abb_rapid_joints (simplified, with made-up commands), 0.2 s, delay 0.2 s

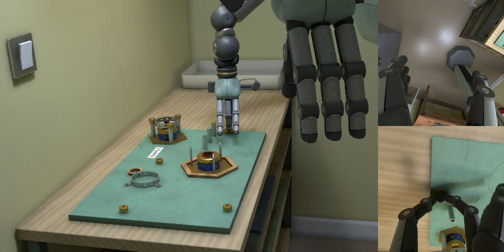R joints 82 90 -116 105 -57 -9 23, 325 -530 47, 0 0 -100, 18 98 0, 12, tips 0 -17 145, 23 103 129, 0 13 147, -23 98 133. L joints 0 130 4 126 -66 33 -135, 379 411 383, 0 0 -100, 0 -100 0, 126, tips 0 76 145, 23 -74 147, 0 -74 147, -23 -74 147. Torso joints 859. Base. Camera 543 924 540, -6 -95 -32, -99 9 -6
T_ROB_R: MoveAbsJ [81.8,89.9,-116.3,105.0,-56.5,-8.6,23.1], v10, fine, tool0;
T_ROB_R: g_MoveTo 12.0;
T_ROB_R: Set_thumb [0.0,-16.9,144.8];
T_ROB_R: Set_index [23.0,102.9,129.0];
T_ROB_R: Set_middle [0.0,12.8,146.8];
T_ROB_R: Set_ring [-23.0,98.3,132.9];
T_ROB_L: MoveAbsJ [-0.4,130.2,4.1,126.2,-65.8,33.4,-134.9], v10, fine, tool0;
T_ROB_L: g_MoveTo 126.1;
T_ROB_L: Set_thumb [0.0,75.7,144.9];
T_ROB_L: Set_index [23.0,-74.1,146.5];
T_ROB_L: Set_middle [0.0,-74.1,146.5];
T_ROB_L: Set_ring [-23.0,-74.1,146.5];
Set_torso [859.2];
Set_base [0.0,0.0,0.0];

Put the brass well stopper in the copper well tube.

T_ROB_R: MoveAbsJ [82.5,90.7,-115.3,105.9,-58.2,-8.6,23.3], v30, fine, tool0;
T_ROB_R: g_MoveTo 0.0;
T_ROB_R: Set_thumb [0.0,-6.6,140.9];
T_ROB_R: Set_index [23.0,95.8,135.1];
T_ROB_R: Set_middle [0.0,-3.5,139.9];
T_ROB_R: Set_ring [-23.0,95.1,136.1];
T_ROB_L: MoveAbsJ [-0.3,130.1,4.1,126.2,-65.9,33.4,-134.9], v10, fine, tool0;
Set_base [0.0,0.1,0.0];
